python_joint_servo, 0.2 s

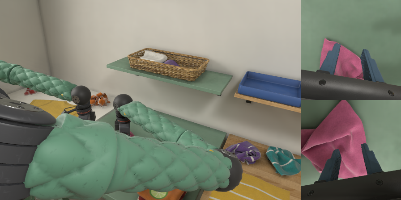R joints 57 32 -79 109 -120 93 127, 663 -32 880, 2 -2 -100, -81 -59 0, 39. L joints 69 48 -93 123 -115 78 23, 595 140 903, 4 -5 -100, 81 58 0, 40. Torso joints 796. Base. Camera -31 -546 1558, 77 43 -46, 50 -87 3
right.servo_j([1.001, 0.558, -1.376, 1.899, -2.097, 1.619, 2.224])
right.gripper.move(0.039)
left.servo_j([1.198, 0.840, -1.631, 2.143, -2.000, 1.368, 0.397])
left.gripper.move(0.040)
torso.move(0.796)
base.move(0.000, 0.000, 0.000)

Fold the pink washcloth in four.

right.servo_j([1.009, 0.591, -1.357, 1.863, -2.067, 1.600, 2.166])
right.gripper.move(0.040)
left.servo_j([1.197, 0.795, -1.648, 2.132, -2.013, 1.366, 0.418])
